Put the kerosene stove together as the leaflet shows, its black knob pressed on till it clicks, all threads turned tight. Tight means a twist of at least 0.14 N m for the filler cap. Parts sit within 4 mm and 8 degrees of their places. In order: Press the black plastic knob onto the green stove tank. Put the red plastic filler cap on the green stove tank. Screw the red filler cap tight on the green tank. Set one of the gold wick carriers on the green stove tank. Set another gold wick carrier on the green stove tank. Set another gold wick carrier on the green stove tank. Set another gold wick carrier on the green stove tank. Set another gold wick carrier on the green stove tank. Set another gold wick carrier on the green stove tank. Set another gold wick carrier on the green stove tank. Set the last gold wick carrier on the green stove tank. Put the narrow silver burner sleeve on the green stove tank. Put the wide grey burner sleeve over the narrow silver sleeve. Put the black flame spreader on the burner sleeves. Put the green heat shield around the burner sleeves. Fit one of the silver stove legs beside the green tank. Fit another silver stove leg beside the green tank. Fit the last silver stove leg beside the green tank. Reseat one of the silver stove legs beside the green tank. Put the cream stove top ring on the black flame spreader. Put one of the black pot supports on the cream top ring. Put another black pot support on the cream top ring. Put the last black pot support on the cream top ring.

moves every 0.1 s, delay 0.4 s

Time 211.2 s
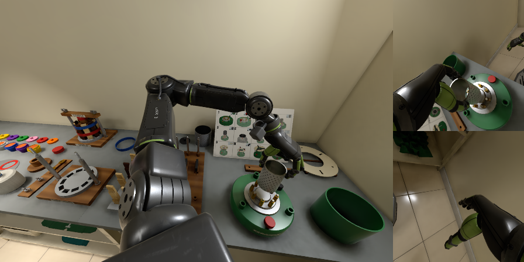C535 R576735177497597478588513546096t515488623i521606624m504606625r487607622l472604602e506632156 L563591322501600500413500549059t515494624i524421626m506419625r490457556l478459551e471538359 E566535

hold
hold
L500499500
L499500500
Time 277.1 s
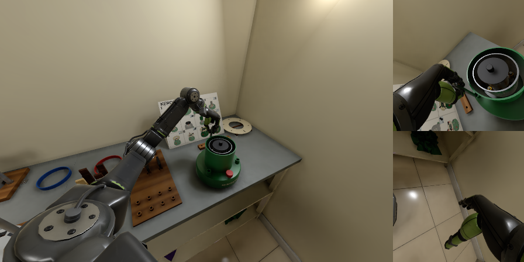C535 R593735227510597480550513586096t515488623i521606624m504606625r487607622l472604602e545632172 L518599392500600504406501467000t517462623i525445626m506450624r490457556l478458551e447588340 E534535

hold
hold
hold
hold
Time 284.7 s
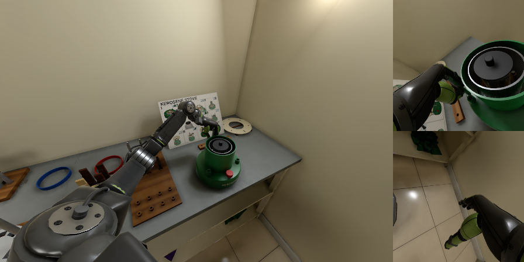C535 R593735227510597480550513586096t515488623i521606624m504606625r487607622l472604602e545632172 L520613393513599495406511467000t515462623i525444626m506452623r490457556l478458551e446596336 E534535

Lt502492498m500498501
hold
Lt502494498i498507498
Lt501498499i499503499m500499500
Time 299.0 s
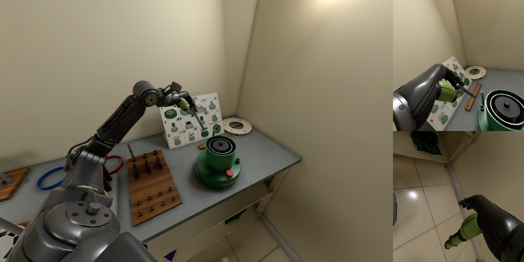C535 R593735227510597480550513586096t515488623i521606624m504606625r487607622l472604602e545632172 L498569385553584513469534411001t514461625i525442626m506448624r490457556l478458551e413585328 E534535

L550514482504508514500
L542526476504508518500
L535533471503508520500
L528535470502507520500t504488496i497512496m500501500
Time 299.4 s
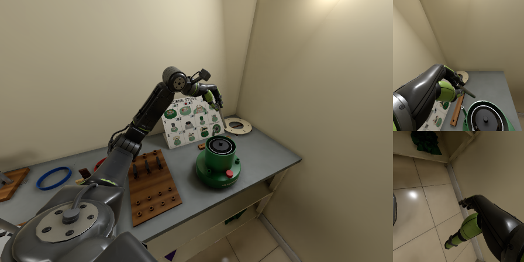C535 R593735227510597479550513586096t515488623i521606624m504606625r487607622l472604602e545632172 L522563383550587501450530419001t514461625i525442626m506448624r490457556l478458551e439581341 E534535

L521533473501506518500
L513528479500504514500
L508525485500503509500
L504522492500501505500
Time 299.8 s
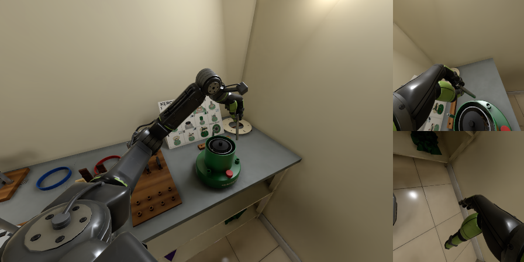C535 R592735227510597480550513586096t515488623i521606624m504606625r487607622l472604602e545632172 L543574373523597501431517429001t514461625i525442626m506448624r490457556l478458551e456578343 E534535

L501520497
L499513499
L498505500
L499500499
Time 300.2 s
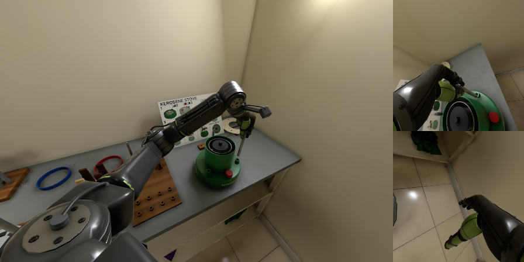C535 R592735227510597480550513586096t515488623i521606624m504606625r487607622l472604602e544632172 L549587364503600501425502434001t514461625i525443627m506447625r490457556l478458551e464579343 E534535

hold
hold
hold
hold
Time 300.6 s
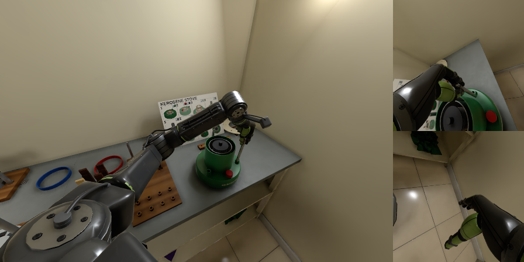C535 R592735227510597480550513586096t515488623i521606624m504606625r487607622l472604602e545632172 L549594363500600501424500434001t514461625i525443627m506447625r490457556l478458551e464582342 E534535

hold
L498498499
hold
hold
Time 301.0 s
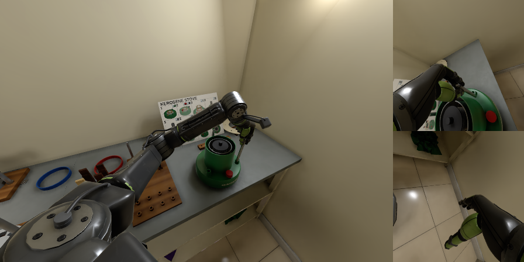C535 R592735227510597480550513586096t515488623i521606624m504606625r487607622l472604602e545632172 L549595363500600500424500434001t514461625i525443627m506447625r490457556l478458551e464582342 E534535

hold
hold
hold
hold
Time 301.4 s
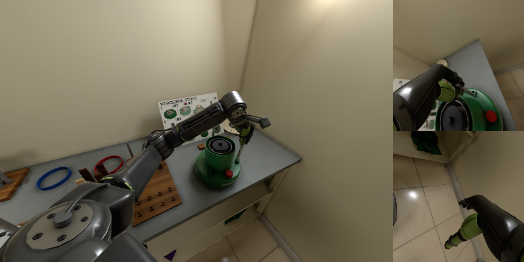C535 R592735227510597480550513586096t515488623i521606624m504606625r487607622l472604602e545632172 L549594363500600500424500434001t514461625i525443627m506447625r490457556l478458551e464582342 E534535

L499500503501500498500
L499501507501500495500
L498501508501500495500
L499501508501500496500
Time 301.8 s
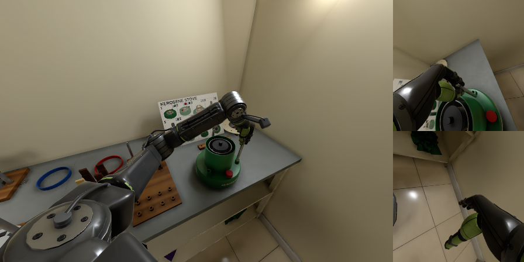C535 R592735227510597480550513586096t515488623i521606624m504606625r487607622l472604602e545632172 L549595363500600500424500435001t514461625i525443627m506447625r490457556l478458551e464582342 E534535

L499500505500500497500
L499499501500500498500t505488496m500500499
L500499500
L500499499
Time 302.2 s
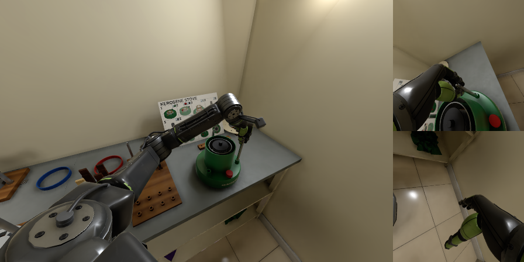C535 R592735227510597480550513586096t515488623i521606624m504606625r487607622l472604602e545632172 L549595366506600502425505435001t514461625i525443627m506447625r490457556l478458551e462584341 E534535

hold
hold
hold
L499498499
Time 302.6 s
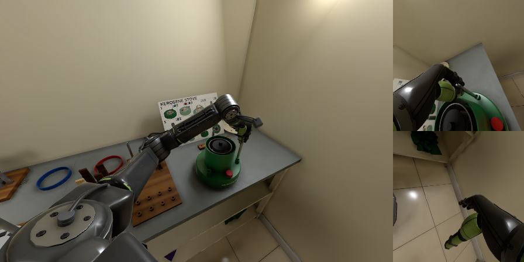C535 R592735227510597480550513586096t515488623i521606624m504606625r487607622l472604602e545632172 L549596367508600502425507435001t515461625i525442627m506447624r490457556l478458551e460585341 E534535

hold
hold
L498501499499500499500
L498504498498500498500
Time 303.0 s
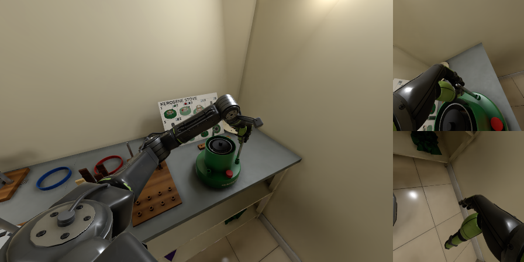C535 R592735227510597480550513586096t515488623i521606624m504606625r487607622l472604602e545632172 L549596367508600502425507435001t515461625i525442627m506447624r490457556l478458551e461585341 E534535

L498508498
L499510499
L499511499500500499500
L499511499
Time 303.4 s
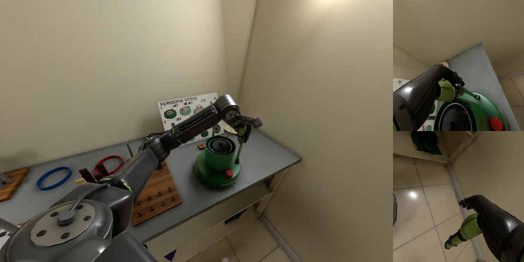C535 R592735227510597480550513586096t515488623i521606624m504606625r487607622l472604602e545632172 L549596367509600501425507435001t515461625i525442627m506447624r490457556l478458551e460585341 E534535

L499507499
L499502499
L499500499
hold
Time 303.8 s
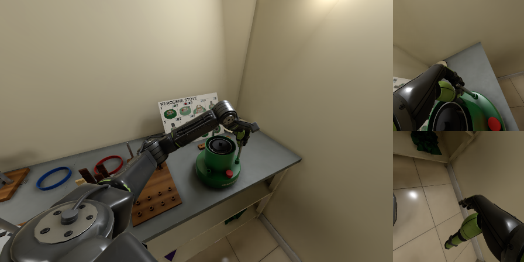C535 R592735227510597480550513586096t515488623i521606624m504606625r487607622l472604602e545632172 L549601366510599500425507435001t515461625i525442627m506447624r490457556l478458551e458588340 E534535

hold
Lt502494498i498506498
L500498499t500501500i500501500
Lt500502500i500498500m500498500
L500498499t500504500i500496500m500495500
L499497499t500510500i499491499m500488501r500501502l500501501
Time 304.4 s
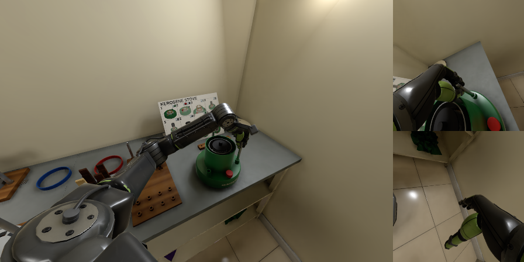C535 R592735227510597480550513586096t515488623i521606624m504606625r487607622l472604602e545632172 L549603367511599500425508435001t515461625i525442627m506447624r490457556l478458551e458590340 E534535

L499495499t500513500i499487499m500483501r500504503l501503503
L499487499i499492499m500489501r500501505l500501504
L499478499i500497499r500501504l500501503
L497473501501500499500r499499505l500499504
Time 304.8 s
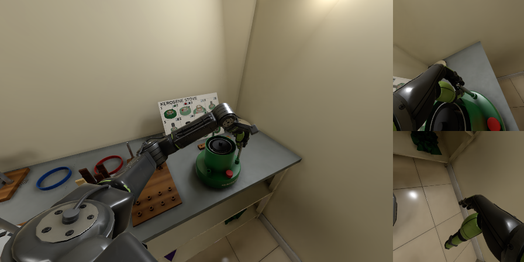C535 R592735227510597480550513586096t515488623i521606624m504606625r487607622l472604602e545632172 L549603367510599500425508435006t514463625i525440627m506445624r490457556l478458551e458589340 E534535

L494473504502500498500i500501500l501501504
L486477511505500495500r500500503l501501504
L478482518507501492500r500500502
L469483527510501488500
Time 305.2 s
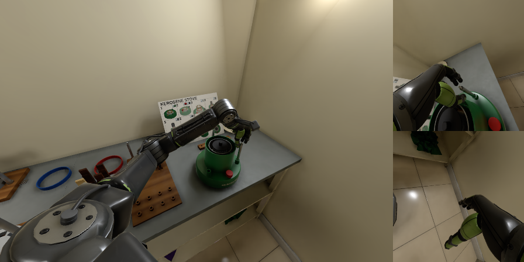C535 R592735227510597480550513586096t515488623i521606624m504606625r487607622l472604602e545632172 L549598367511599500425508434031t514475625i524429625m506430625r490459560l478460555e459587341 E534535

L462481534513501485500r500501501e450505493
L456479538514501483500e445505488
L454478538514501482500e449504485
L452479537514501483500e451502482
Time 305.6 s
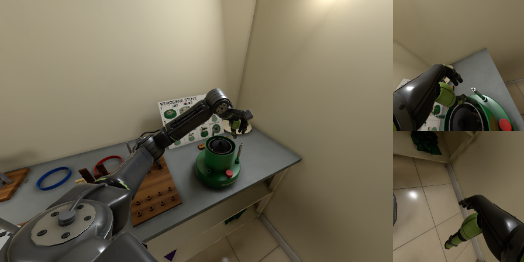C535 R592735227510597480550513586096t515488623i521606624m504606625r487607622l472604602e544632172 L545589371516599505425515435031t514476625i524430625m506430625r490459564l479461559e453585342 E534535

L450481534513501485500
L446483531511502488500
L443487527510503490500
L440490521508503492500
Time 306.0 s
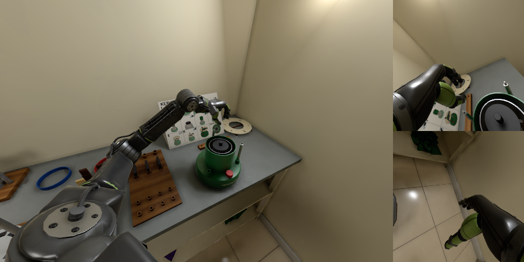C535 R593735227510597480550513586096t515488623i521606624m504606625r487607622l472604602e545632172 L527579389541588524432547443031t514476625i524430625m506430625r490460566l479461560e432587337 E534535

L440493516505503495500
L439495510502503499500
L438499505501504502500
L439504499499504505500
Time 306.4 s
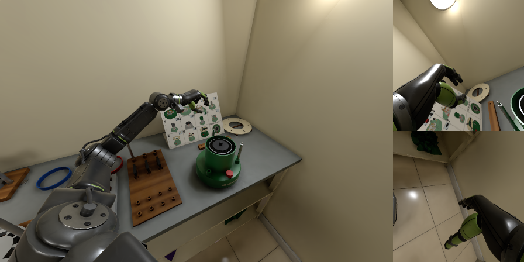C535 R593735227510597480550513586096t515488623i521606624m504606625r487607622l472604602e545632172 L504572404557573537442568455031t514476625i524430625m506430625r490460566l479461560e413585329 E534535

L439509495497504507500
L441514489495504511500
L445518484493504514500
L448522479491504517500
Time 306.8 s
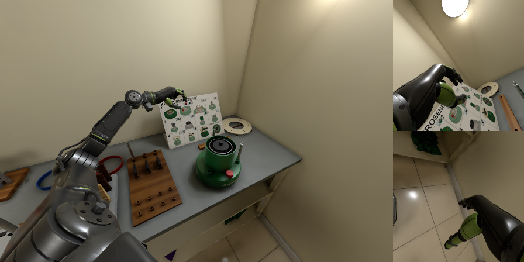C535 R593735227510597480550513586096t515488623i521606624m504606625r487607622l472604602e545632172 L480570409561569538443572460031t514476625i524430625m506430625r490460566l479461560e405584322 E534535

L450526475490504519500
L454529472489503520500
L458530471489502520500
L463529472489502520500
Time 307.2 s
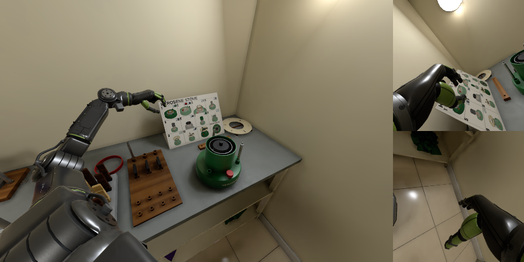C535 R593735227510597480550513586096t515488623i521606624m504606625r487607622l472604602e546632172 L453575407554578532433563460031t514476625i524430625m506430625r490460566l479461560e398580316 E534535

L468526475490502518500
L473522480492502515500
L477519483493502512500
L483515487494501510500
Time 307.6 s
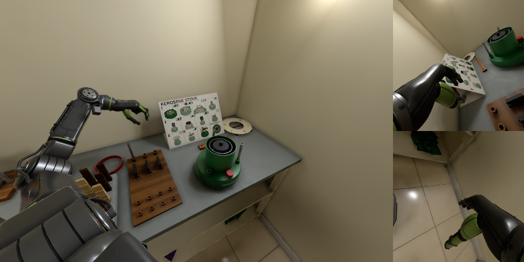C535 R593735227510597480550513586096t515488623i521606624m504606625r487607622l472604602e546632172 L431586397532593519418537457031t514476625i524430625m506430625r490460566l479461560e394580311 E534535

L488513490496500508500
L494512494498500505500
L498511497
L500507499499501501500
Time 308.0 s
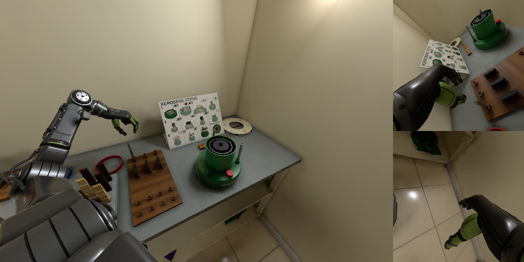C535 R593735227510597480550513586096t515488623i521606624m504606625r487607622l472604602e546632172 L415598386508599505411510456031t514476625i524430625m506430625r490460566l479461560e392582308 E534535

L501503500
hold
hold
hold
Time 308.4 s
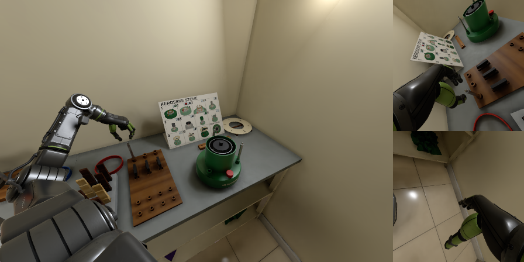C535 R593735227510597480550513586096t515488623i521606624m504606625r487607622l472604602e546632172 L411603383501600502410502456031t514476625i524430625m506430625r490460566l479461560e392584306 E534535

hold
hold
L503500500
hold
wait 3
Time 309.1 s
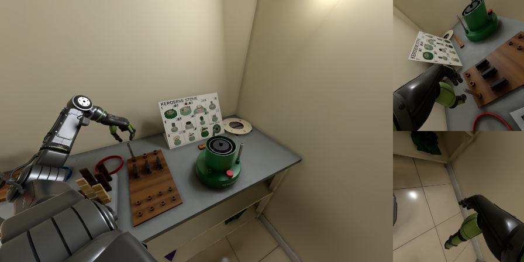C535 R593735227510597480550513586096t515488623i521606624m504606625r487607622l472604602e546632172 L411605383500600501410501457031t514476625i524430625m506430625r490460566l479461560e392583307 E534535

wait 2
L500505500499499501500e498498498
L499511500498499501500
L499514500
L500515500
L501515500
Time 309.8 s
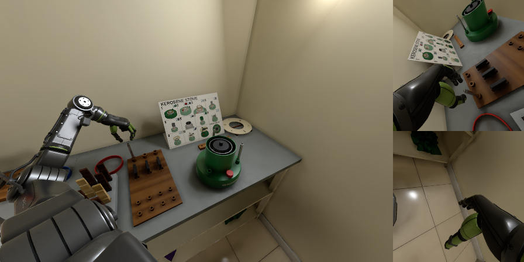C535 R593735227510597480550513586096t515488623i521606624m504606625r487607622l472604602e546632172 L411605383500600501410501457031t514476625i524430625m506430625r490460566l479461560e392584306 E534535

L502514500
L502508500
hold
hold
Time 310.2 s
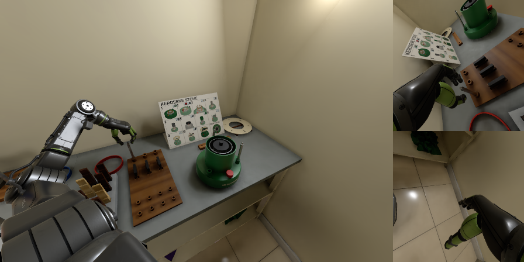C535 R593734227510597480550513586096t515488623i521606624m504606625r487607622l472604602e546632172 L410611383500600499410499456031t514476625i524430625m506430625r490460566l479461560e391585305 E534535

Lt501494500i500505500m500505500
hold
Lt500494500i500506500m500505500
Lt500495500i500506500m500505500
Lt500495500i500506500m500505500
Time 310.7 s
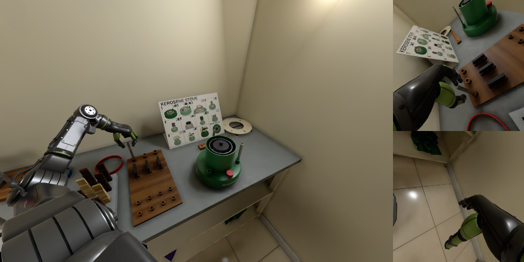C535 R593735227510597480550513586096t515488623i521606624m504606625r487607622l472604602e546632172 L410615383500600499410499456031t514476625i524430625m506430625r490460566l479461560e392586305 E534535

Lt500495500i500506500m500505500
Lt500495500i500506500m500505500
Lt500495500i500506500m500505500
Lm500505500
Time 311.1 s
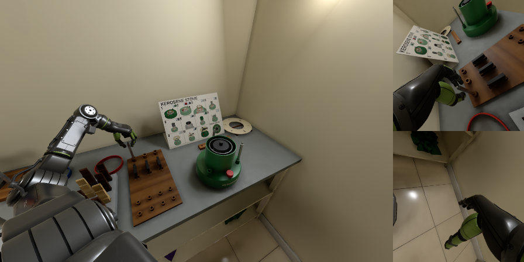C535 R593735227510597480550513586096t515488623i521606624m504606625r487607622l472604602e546632172 L410615383500600500410499456019t515470625i524436626m506436625r490460566l479461560e392586305 E534535

Lt500499499i499501499m500505500
Lt500495498i499504499m500501499
Lt501489497i499506498m500502498r500500499l500499499
Lt501488497r500500497l501500497
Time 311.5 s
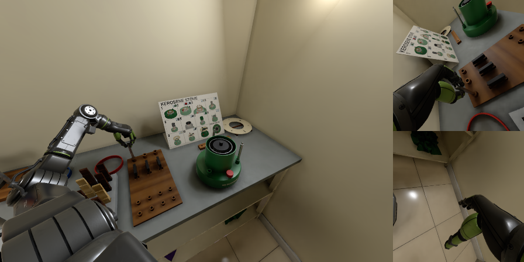C535 R593735227510597480550513586096t515488623i521606624m504606625r487607622l472604602e546632172 L410615383500600500410499456006t515464625i524444626m506443626r490460566l479461560e392586305 E534535

Lm500503498l501500497
Li498506498m500504498r500500497l501500497
Lt502491497r500500497l500500497
hold
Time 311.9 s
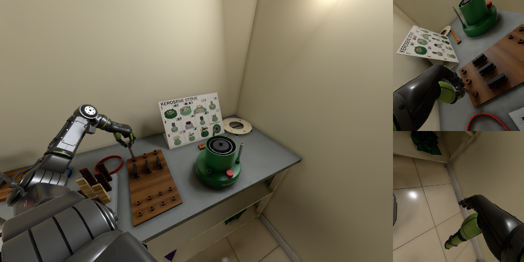C535 R593735227510597480550513586096t515488623i521606624m504606625r487607622l472604602e546632172 L410615383500600500410499456004t515464625i524445626m506445625r490460566l479461559e392586305 E534535

L501497499t502490497r500500497l500500498
L501488499i498507497r500499497l500499498
L501477500
L503468502502501497500t503489497m500505498r500499498l500499498
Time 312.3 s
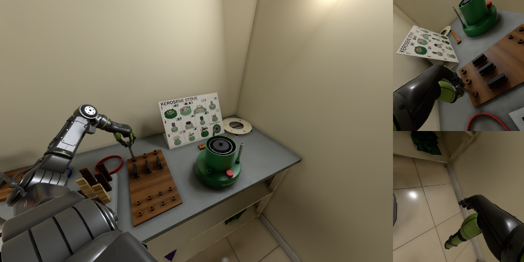C535 R593735227510597480550513586096t515488623i521606624m504606625r487607622l472604602e546632172 L410615383500600499410499456003t514462625i524445626m506444625r490460562l479461555e392586305 E534535

L505464503503501493500r500499498
L509459508506501486500t503487496i498508498l500499499
L514456512509502480500i498508497r500499499l500499499
L516456514511503477500m499506497r499498499e503491509
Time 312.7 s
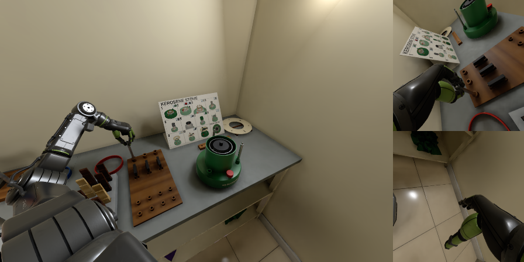C535 R593734227510597480550513586096t515488623i521606624m504606625r487607622l472604602e546632172 L410610383500600500410500456003t514463625i524445626m506444625r490459558l479460553e392585305 E534535

L519456513511504476500t503488496e503491508
L526459510510505477500
L534462506509506479500
L545469500506509482500
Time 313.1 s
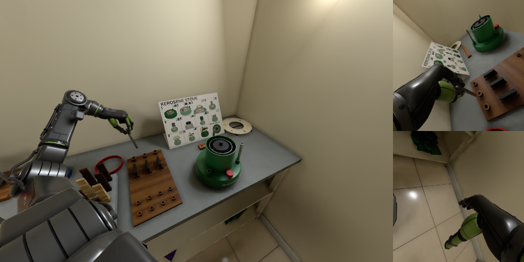C535 R593735227510597480550513586096t515488623i521606624m504606625r487607622l472604602e546632172 L414596386515599506411516458003t515462625i524445626m507444625r490459557l478459551e393581309 E534535

L554476495505511486500
L559483491504512490500e508507507
L561489487502513494500e508504508
L563494484501514497500e510503510
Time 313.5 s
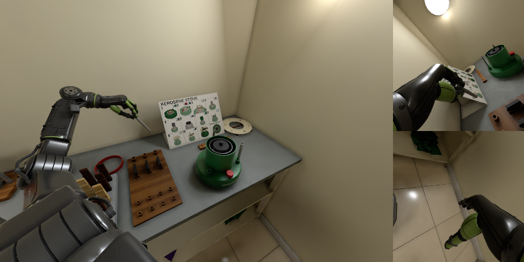C535 R593735227510597480550513586096t515488623i521606624m504606625r487607622l472604602e546632172 L427575392552583519422555471002t515462625i525445626m506445625r490457556l478459551e395579313 E534535

L563498482500514498500e513503513
L563499481500514499500i497509497m500504498
L562499482501513500500
L563500480501513503500
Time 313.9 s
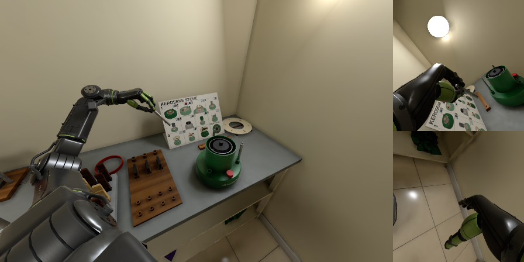C535 R593735227510597480550513586096t515488623i521606624m504606625r487607622l472604602e546632172 L452567388567573511428568487002t515462625i525445626m506445625r490457556l478459551e398581316 E534535

L562501477501513506500
L560501473502513511500
L555501470504512516500
L543502469506509520500
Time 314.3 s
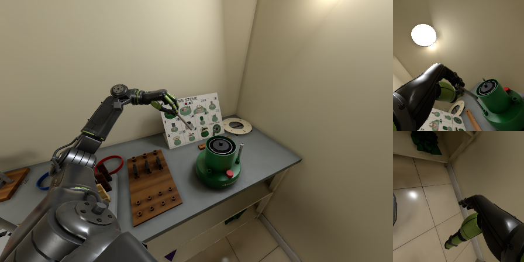C535 R593735227510597480550513586096t515488623i521606624m504606625r487607622l472604602e546632172 L479567379569572497428569503002t515462624i524444626m506445625r490457556l478459551e406583323 E534535

L529503470507507523500
L518504472507504525500
L512505474508502525500
L508509478507502522500
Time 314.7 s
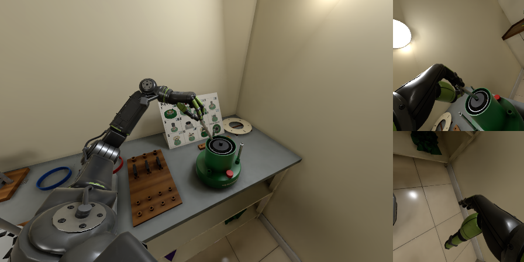C535 R593735227510597479550513586096t515488623i521606624m504606625r487607622l472604602e545632172 L501568369558580487421559517002t515462624i524444626m506445625r490457556l478459551e421583333 E534535

L507513482506502518500
L505520488504501512500
L503526493502500507500
L501530496
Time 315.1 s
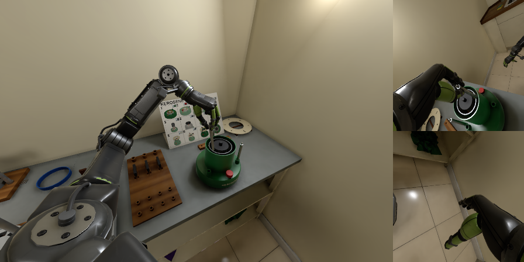C535 R593735227510597480550513586096t515488623i521606624m504606625r487607622l472604602e545632172 L511571356521598493407522531002t515462625i524444626m506445625r490457556l478459551e430575340 E534535

L500530498
L500528499e488509494
L500523499e490507495
L500514499
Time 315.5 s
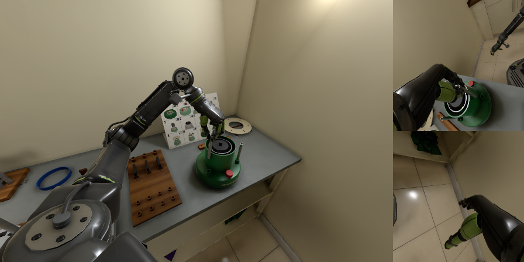C535 R592735227510597480550513586096t515488623i521606624m504606625r487607622l472604602e545632172 L513580351501600499406501533002t515462625i524444626m506445625r490457556l478459551e434575341 E534535

L500505500
hold
hold
Lt502489496i498510496m500503499
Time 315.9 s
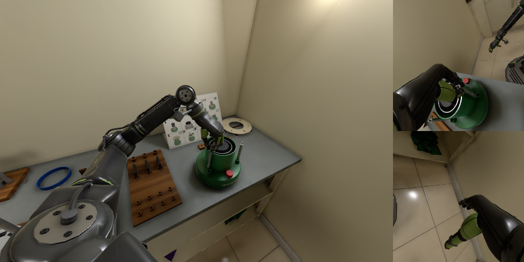C535 R593735227510597480550513586096t515488623i521606624m504606625r487607622l472604602e545632172 L513593350500600499406501533002t515462625i524444626m506445625r490457556l478459551e430579339 E534535

hold
hold
hold
L500499498
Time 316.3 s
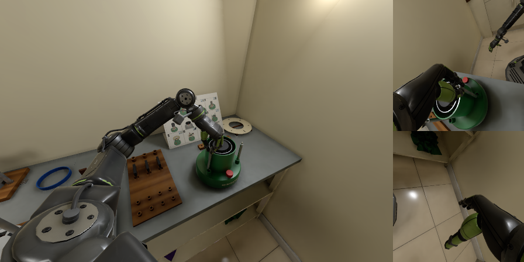C535 R593734227510597480550513586096t515488623i521606624m504606625r487607622l472604602e545632172 L513594350500600499406501533002t515462625i524444626m506445625r490457556l478459551e429580338 E534535

L499499498
hold
L500498499
hold
